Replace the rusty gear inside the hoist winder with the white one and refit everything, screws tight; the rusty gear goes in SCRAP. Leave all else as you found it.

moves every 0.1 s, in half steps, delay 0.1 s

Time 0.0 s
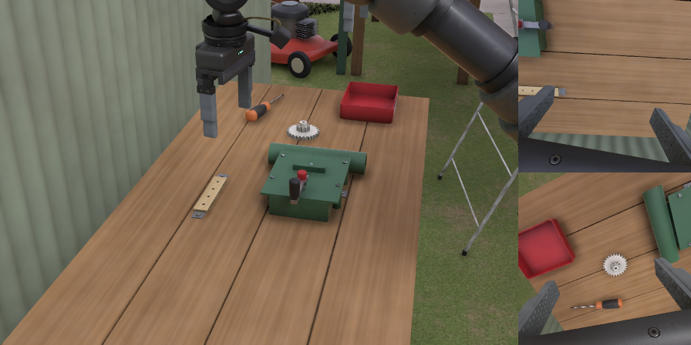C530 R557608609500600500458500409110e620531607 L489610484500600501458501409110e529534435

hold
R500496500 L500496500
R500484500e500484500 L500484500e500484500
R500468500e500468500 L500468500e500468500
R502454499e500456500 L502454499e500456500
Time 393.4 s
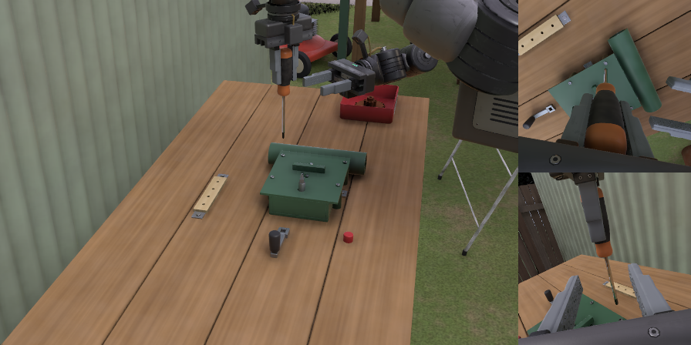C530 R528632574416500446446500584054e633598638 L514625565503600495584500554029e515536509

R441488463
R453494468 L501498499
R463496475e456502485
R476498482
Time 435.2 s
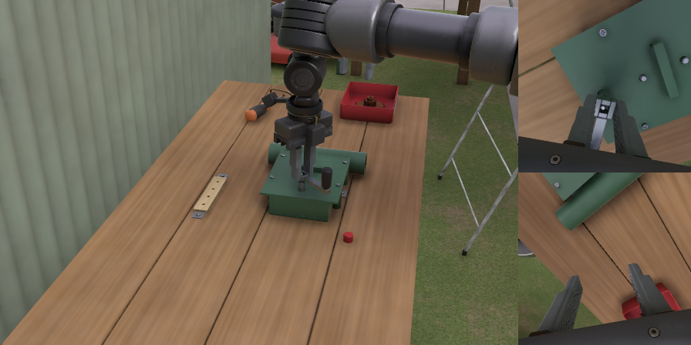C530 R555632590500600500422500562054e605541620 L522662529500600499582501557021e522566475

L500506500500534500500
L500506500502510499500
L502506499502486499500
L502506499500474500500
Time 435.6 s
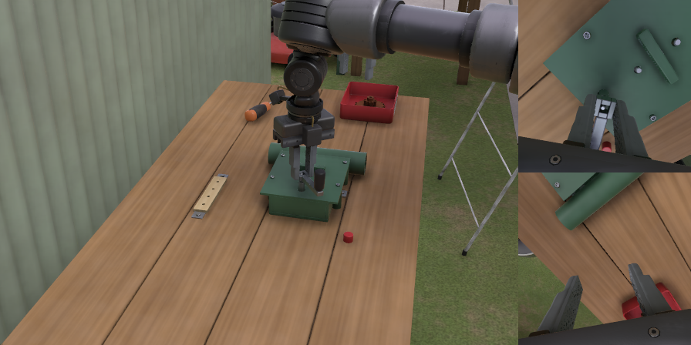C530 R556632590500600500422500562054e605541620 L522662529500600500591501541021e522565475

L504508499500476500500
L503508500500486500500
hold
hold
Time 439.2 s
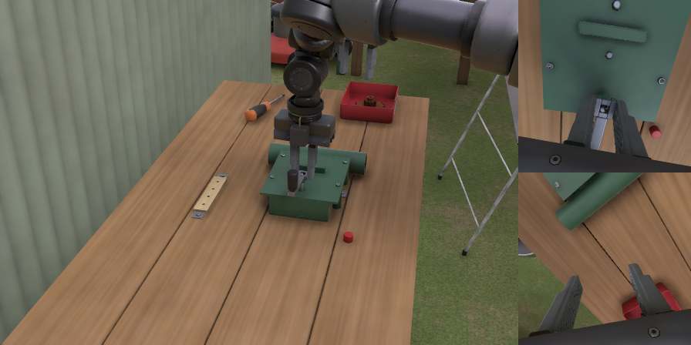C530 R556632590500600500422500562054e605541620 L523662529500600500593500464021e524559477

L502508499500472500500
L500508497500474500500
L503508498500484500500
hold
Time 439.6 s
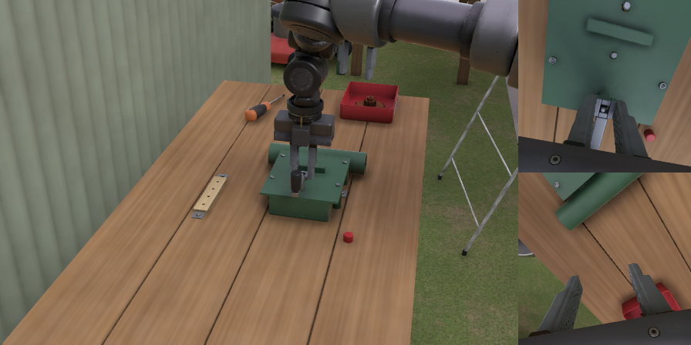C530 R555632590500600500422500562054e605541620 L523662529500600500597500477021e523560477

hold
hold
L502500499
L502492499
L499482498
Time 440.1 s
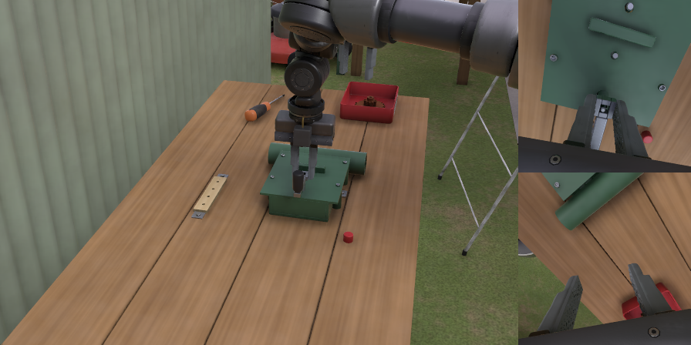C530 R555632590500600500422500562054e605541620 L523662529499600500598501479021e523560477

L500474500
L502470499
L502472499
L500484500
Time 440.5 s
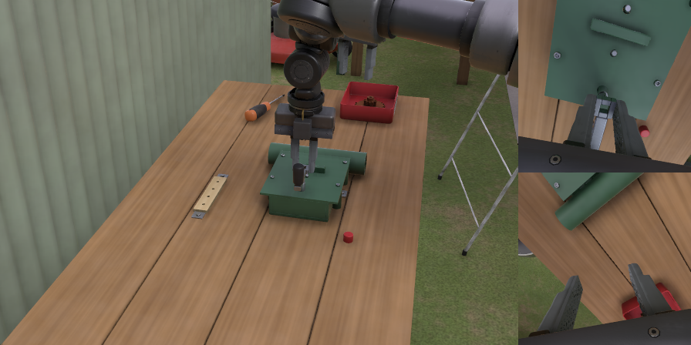C530 R555632590500600500422500562054e605541620 L523657529500600500598500480021e523557476

hold
hold
hold
L500502500501484502500
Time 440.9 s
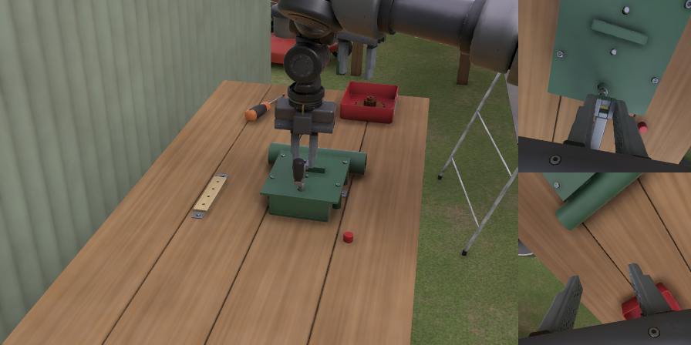C530 R555632590500600500422500562054e605541620 L523655529500600500598500480021e523556475

L500504500501468502500
L499506498501462502500
L497508500501462502500
L497508500502462503500
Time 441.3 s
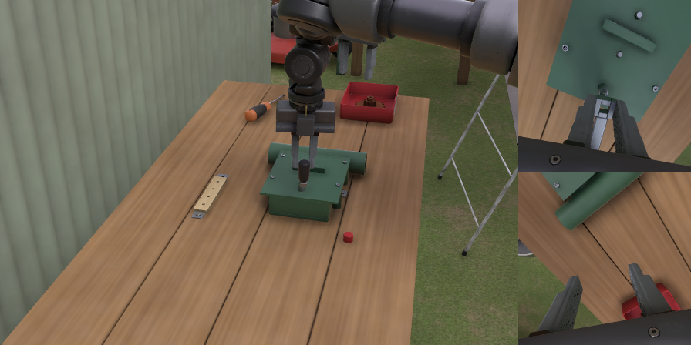C530 R555632590500600500422500562054e605541620 L523656529499600500600501498021e522558475

L499510498502464503500
L500514500502474503500
L502518499504486505500
L502516499507494512500
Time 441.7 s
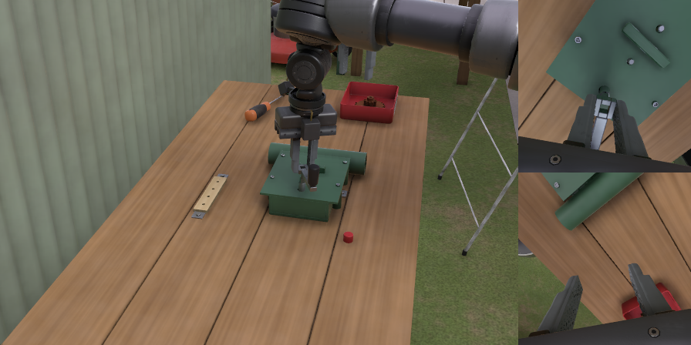C530 R555632590500600500422500562054e605541620 L522659529497600501597503522021e522561474

L505510496512498519500
L506508498
L503508498504500505500
L498506501
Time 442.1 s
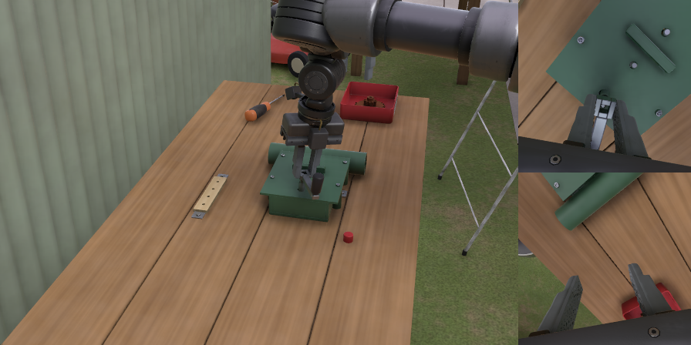C530 R555632590500600500422500562054e605541620 L523661529487599507596511526021e520563472

L497504502
L495502504
L495502504499502498500
L495502504496502495500
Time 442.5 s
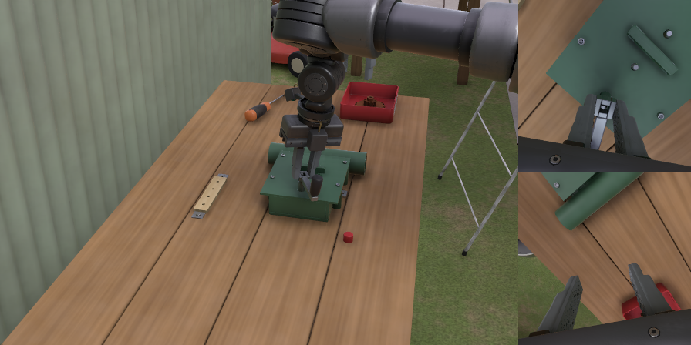C530 R555632590500600500422500562054e605541620 L522662529487599507596511526021e521563472

L496502501494500489500
L498500501493500488500
L500498500494498489500
L500500500495488494500
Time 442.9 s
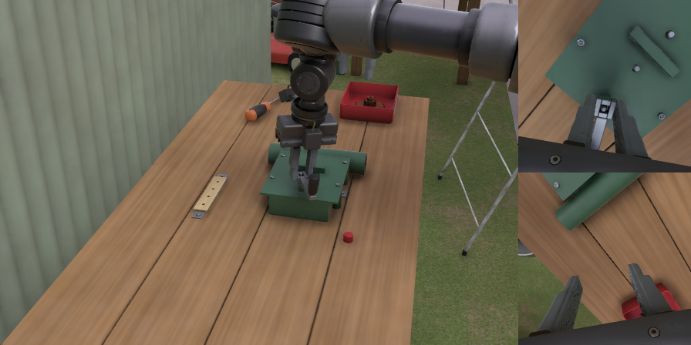C530 R555632590500600500422500562054e605541620 L521662529493600504597505525021e521564473

L500500500496478495500
L500500500499472496500
L500500500499476496500
L500500500498498497500
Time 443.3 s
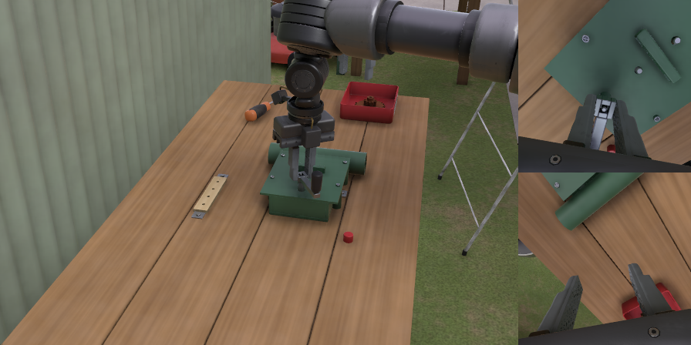C530 R555632590500600500422500562054e605541620 L522662529498600501593502537021e522565474

L501500502498524497500
L501500502499536498500
L500500500500538500500e501484504
L500500500500538500500
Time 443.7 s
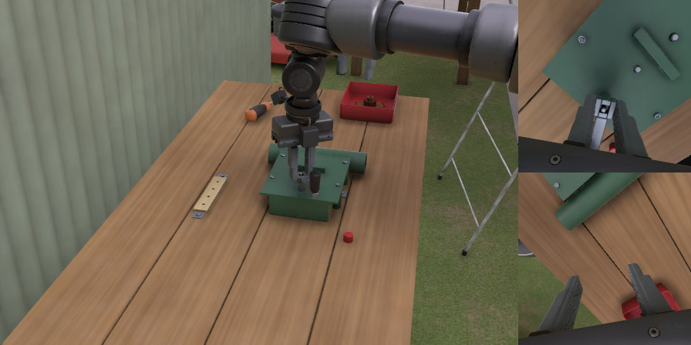C530 R555632590500600500422500562054e605541620 L522663529500600499596500528021e522565475

L500500500500534500500
L500500500500508500500
L502500499500482500500
L503502498500474500500
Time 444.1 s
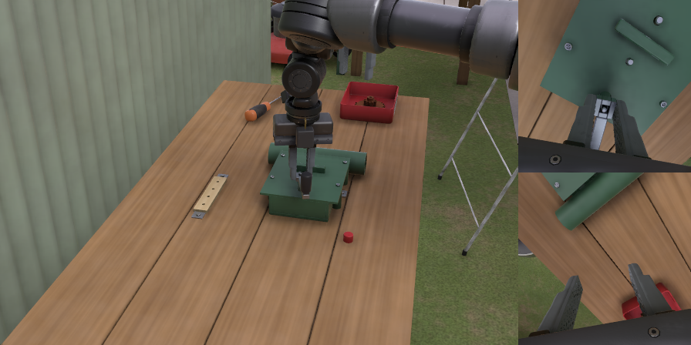C530 R555632590500600500422500562054e605541620 L522663529500600500600500509021e523563476

L503502498500476500500
L503500498500486500500
hold
hold
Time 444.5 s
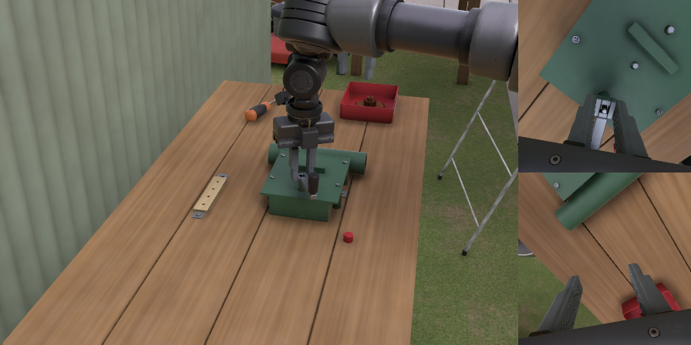C530 R555632590500600500422500562054e605541620 L522663529500600500597500524021e522564475

hold
L500502500500524500500
L500504500500550500500
L500504500500562500500
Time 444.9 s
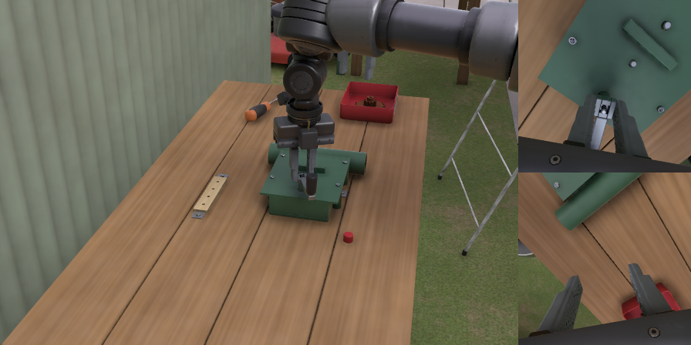C530 R555632590500600500422500562054e605541620 L522663529500600500599500513021e522564475

L501502502500558500500
L503504500500536500500
L502504499500514500523
hold
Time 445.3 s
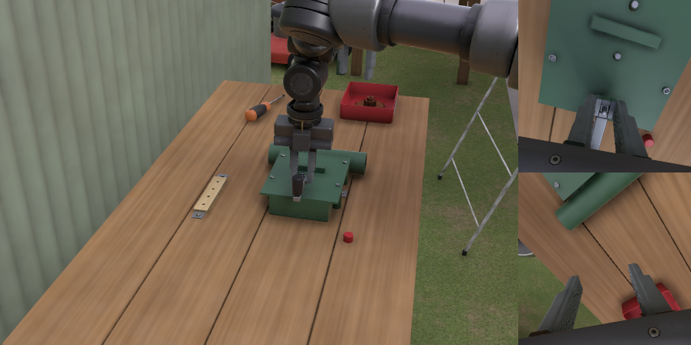C530 R555632590500600500422500562054e605541620 L522664529499600500598501480021e523562477

hold
hold
hold
hold
L500476500
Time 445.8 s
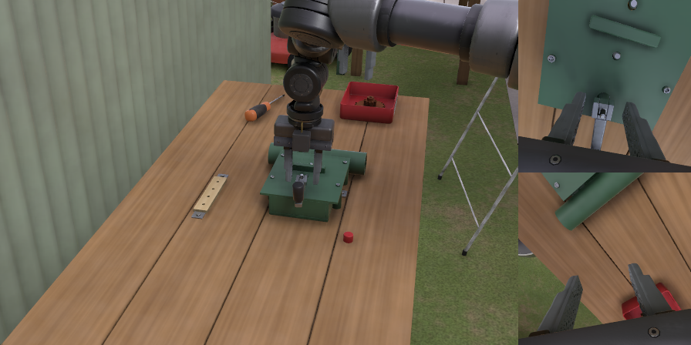C530 R555632590500600500422500562054e605541620 L522664529499600500598500479044e523562477

L500450500
L504426495
L511416484500498500497
L531430461500496500500
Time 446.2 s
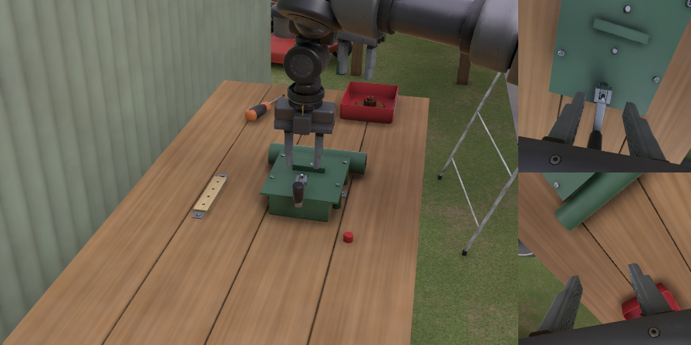C530 R555632590500600500422500562054e605541620 L523653528499600500598501479044e523556475

L549458435499494498500e483460451
L558482421499494498500e479472443
L561496418499494498500
L561514418499494498500
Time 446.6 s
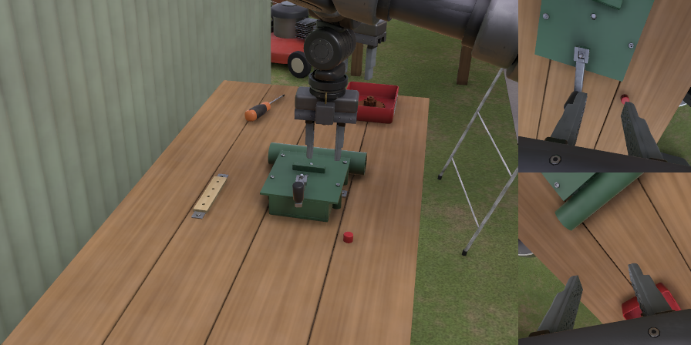C530 R555632590500600500422500562054e605541620 L533645515499600500599501483041e519546465

L556532428
L540560450499496498500
L521586474
L507598492
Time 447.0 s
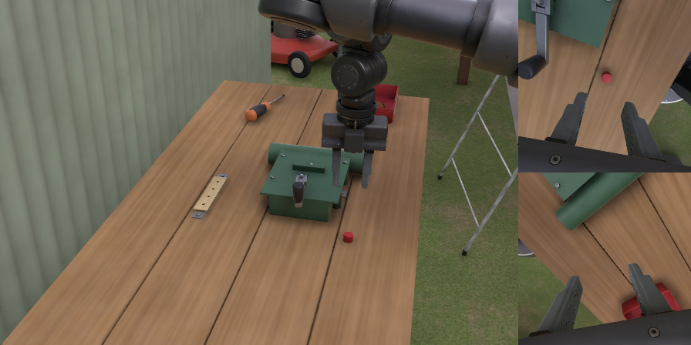C530 R556632590500600500422500562054e605541620 L543654502500600500599500487041e516551458

L502596499500500500500
L500578500
L502554499e502538506
L502528499
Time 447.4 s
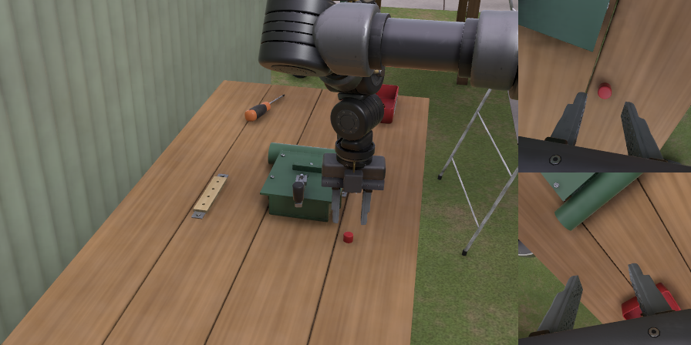C530 R555632590500600500422500562054e605541620 L543672502500600500599500487041e515567460

hold
hold
hold
L500512503
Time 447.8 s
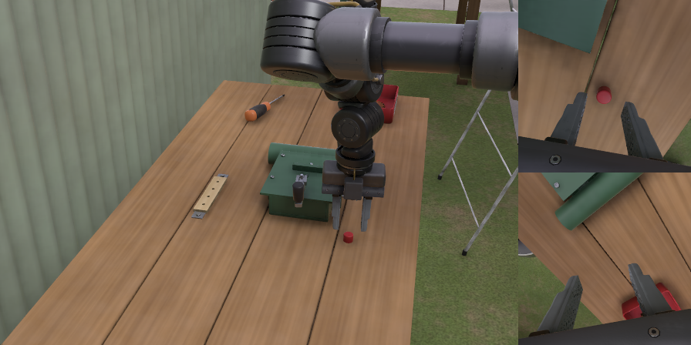C530 R555632590500600500422500562054e605541620 L543675502500600500599500487041e516570461

L500524503
L501528502
L500526500
L500518500
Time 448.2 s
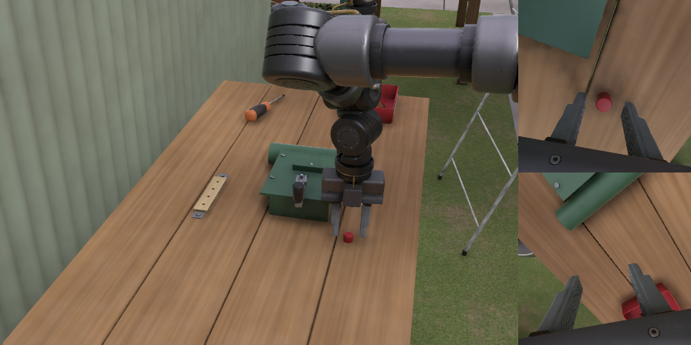C530 R555632590500600500422500562054e605541620 L543678502500600500599500487041e516573461

L500508500
hold
hold
L500500500500500500460
hold
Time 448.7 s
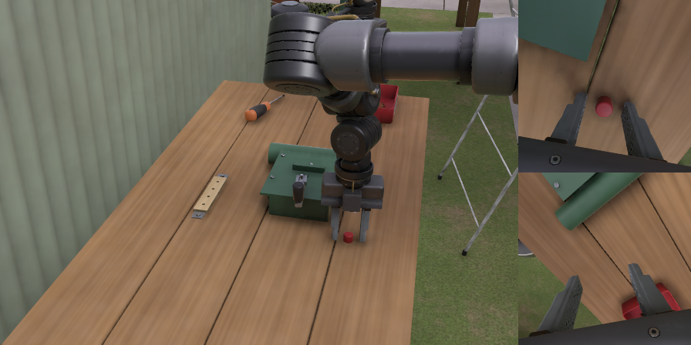C530 R555632590500600500422500562054e605541620 L543681502500600500599500487041e516575461

hold
hold
hold
hold
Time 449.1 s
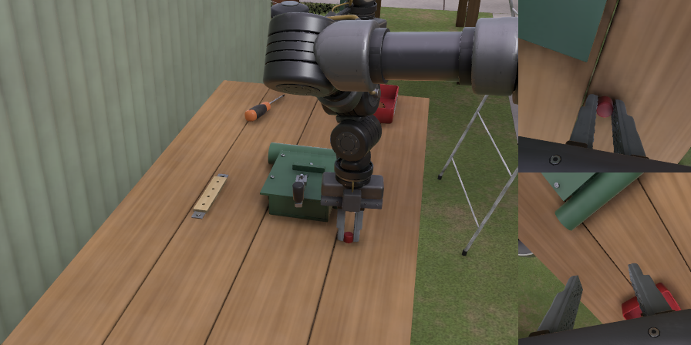C530 R555632590500600500422500562054e605541620 L543681502500600500599500487018e516575461

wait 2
L500482500
L500462500
L500440500
L500424500
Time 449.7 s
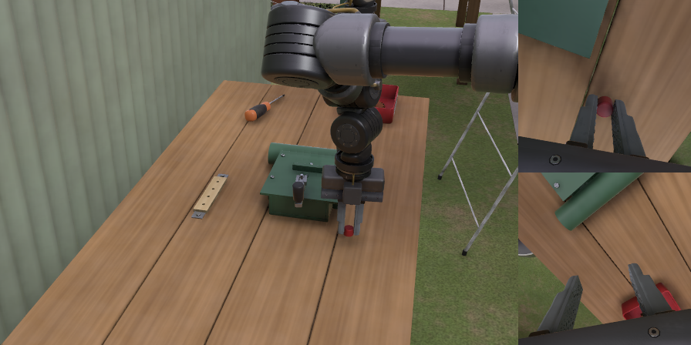C530 R555632590500600500422500562054e605541620 L543676502500600500599500487018e516572461

L500408500
L500402500
L495402506e504414489
L485408519
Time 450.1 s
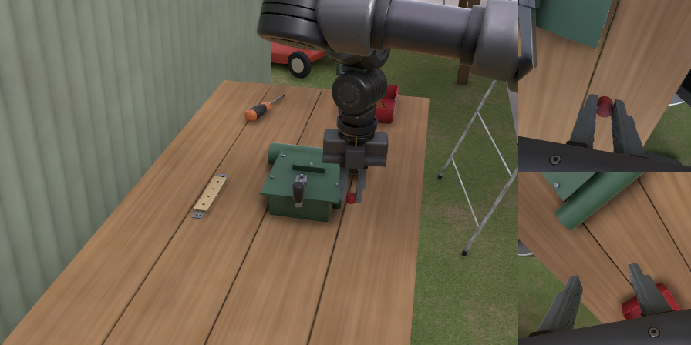C530 R555632590500600500422500562054e605541620 L543656502500600500599500487018e515558459

L464434542
L447464566
L436488578
L435500580
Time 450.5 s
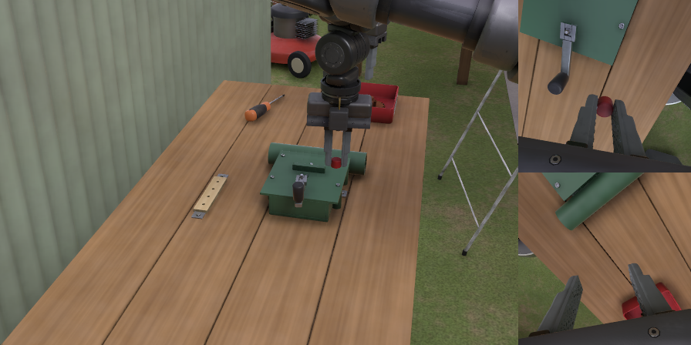C530 R555632590500600500422500562054e605541620 L535644513500600500599500487018e518546460

L438522574
L447538566
L467552540
L488554514
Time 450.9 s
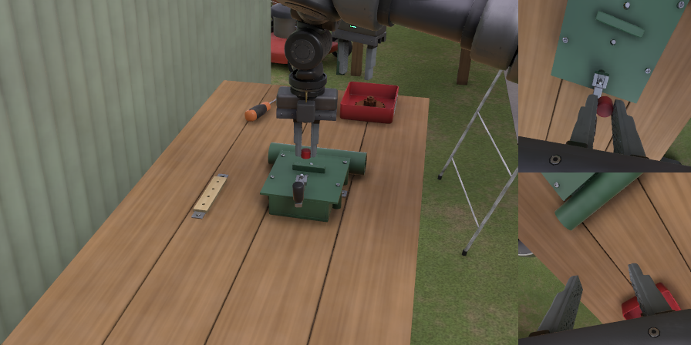C530 R555632590500600500422500562054e605541620 L523649528501600500599499487018e522551472

L497544500
L499526498
L500516500
L502514499
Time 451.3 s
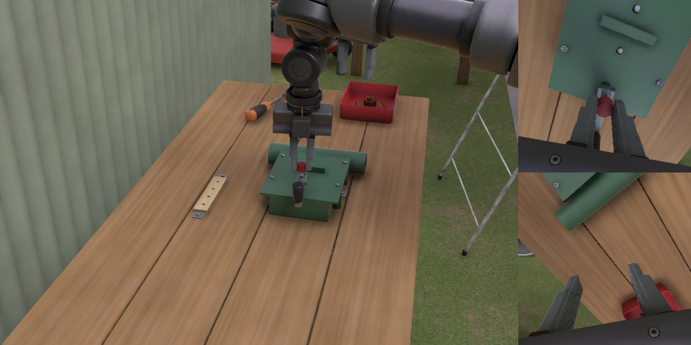C530 R555632590500600500422500562054e605541620 L522657528500600500599500487018e522557474

L502514499
L500512500
hold
hold
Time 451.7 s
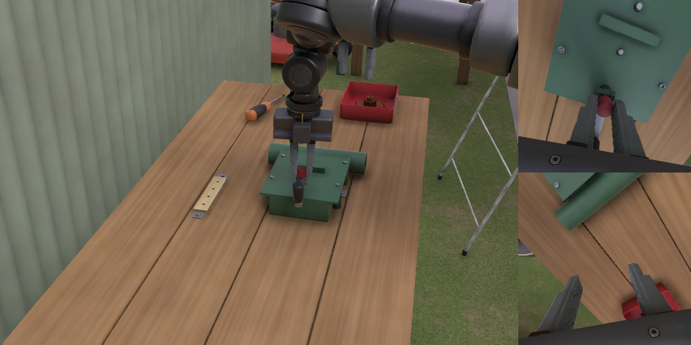C530 R555632590500600500422500562054e605541620 L522660528500600500599500487018e522559475

hold
hold
L500504500
L500510500
L500512500
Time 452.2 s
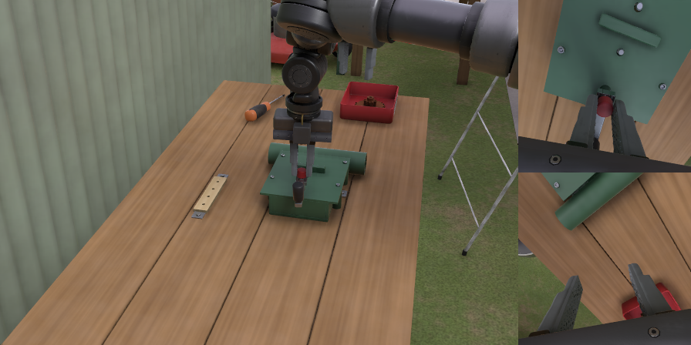C530 R555632590500600500422500562054e605541620 L522660528500600500599500487018e522560475

L500510500
L500512500
L500516500
L500518497
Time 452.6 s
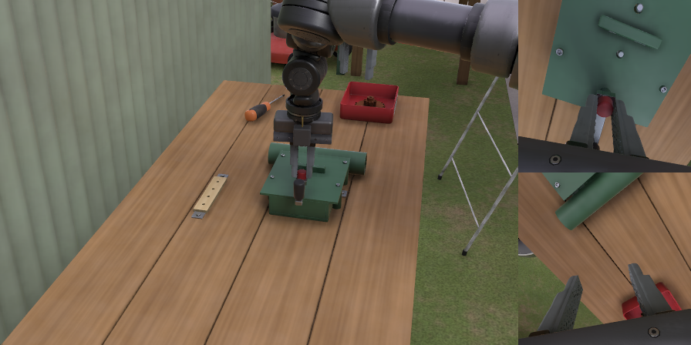C530 R556632590500600500422500562054e605541620 L522661529500600500599500487018e522561475

L498520497
L499520496
hold
hold
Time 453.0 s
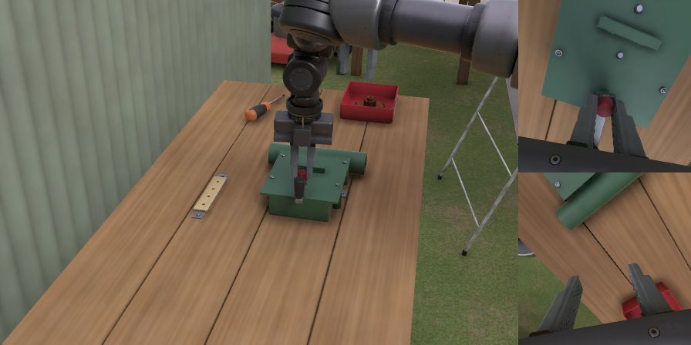C530 R556632590500600500422500562054e605541620 L522661529500600501599501487018e523561475

hold
L499512496
L499504496
L498496497
L498488497
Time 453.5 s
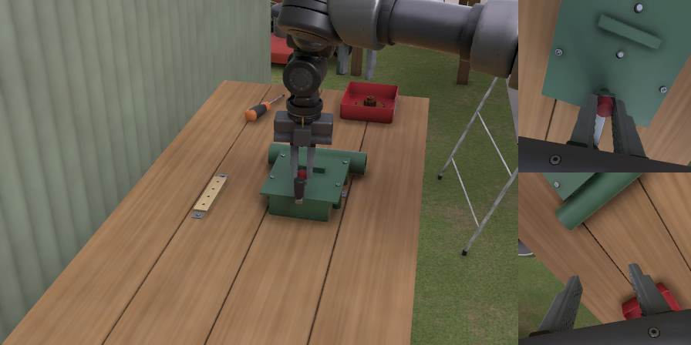C530 R555632590500600500422500562054e605541620 L522661529500600500599500487018e522561475

L499486498
hold
hold
hold
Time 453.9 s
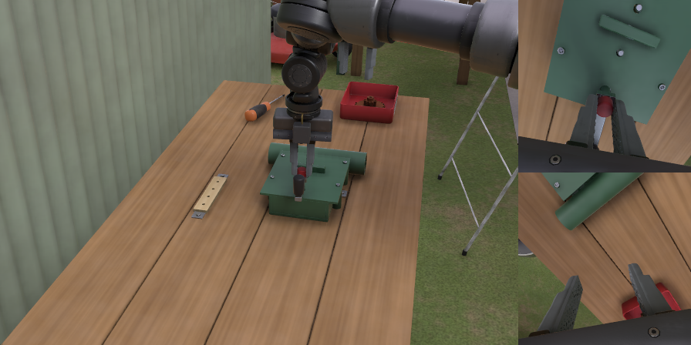C530 R555632590500600500422500562054e605541620 L522660528500600500599500487018e522560475

L500506497
L500512497500498500524
Le504500505
L500502500
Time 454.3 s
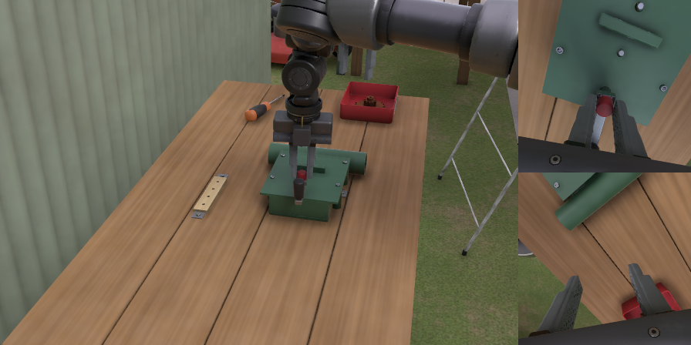C530 R555632590500600500422500562054e605541620 L522661528500600500599500488028e522561475

hold
L501496502
L500478500
L500454497
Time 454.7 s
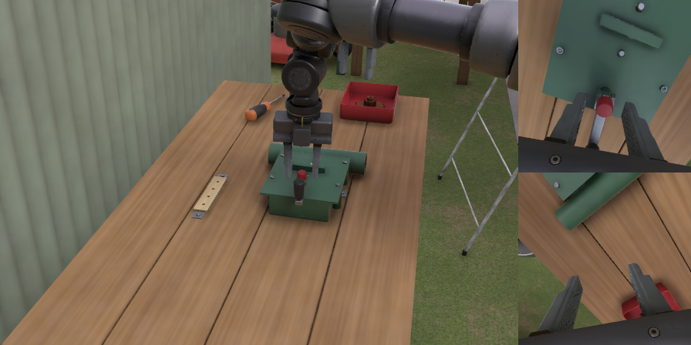C530 R555632590500600500422500562054e605541619 L522661528500600500599500488042e523560475

L496430485
L493420470
L486428445
L478448421
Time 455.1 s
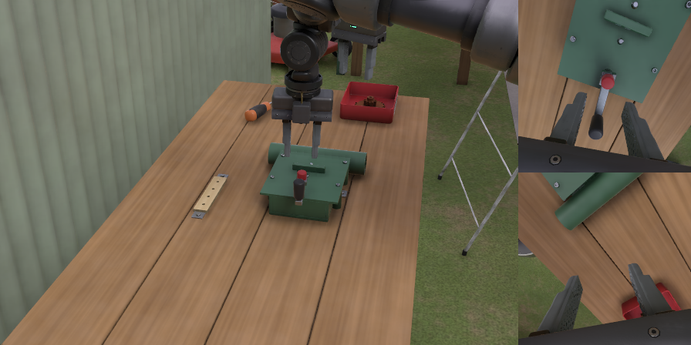C530 R555632591500600500422500562054e605542619 L521646524500600500599500488042e521550470

L473462408
L472470403
L473474405
L473476405
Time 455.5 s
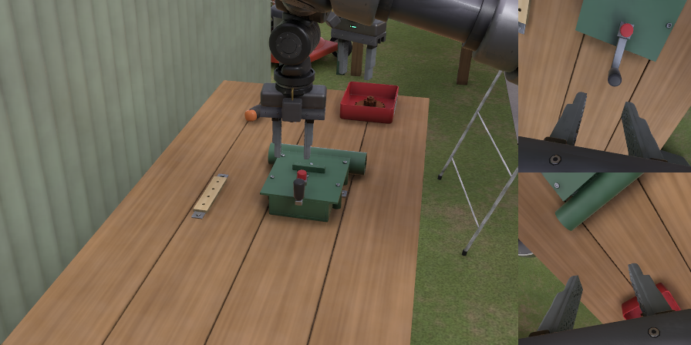C530 R555632590500600500422500562054e605542619 L515638505500600501599500488042e516542452

L473474405
L475476404e498474411
L475476404
L474478409
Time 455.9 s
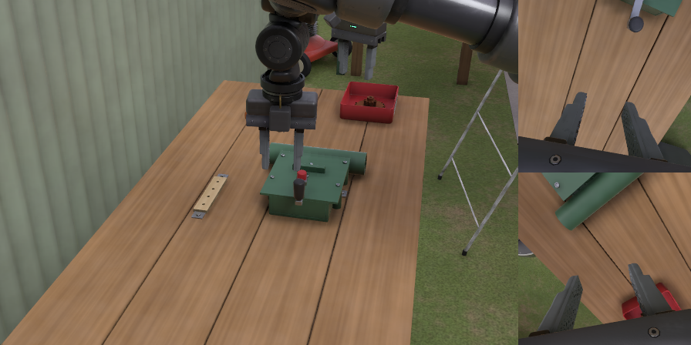C530 R555632590500600500422500562054e605541620 L510633487500600501599500488042e514537431

L480484427
L487486450
L493492475
hold
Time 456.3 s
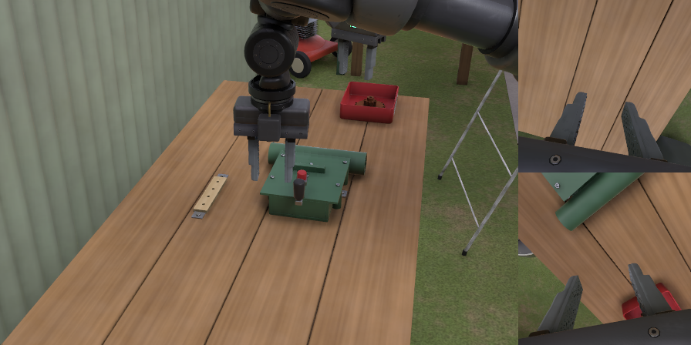C530 R555632590500600500422500562054e605541620 L506629471500600501599500488042e515535416

hold
hold
hold
hold
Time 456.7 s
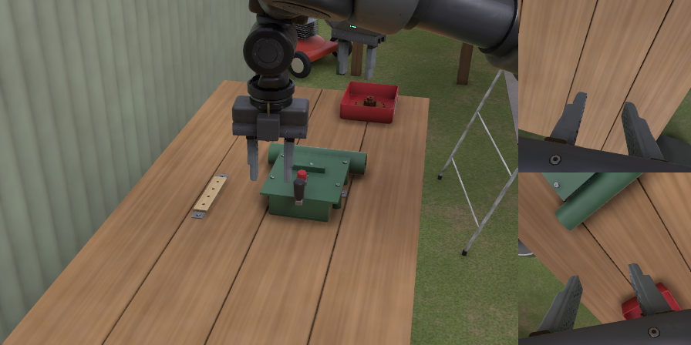C530 R555632590500600500422500562054e605541620 L506629471500600500599500488042e515535415

hold
hold
hold
hold
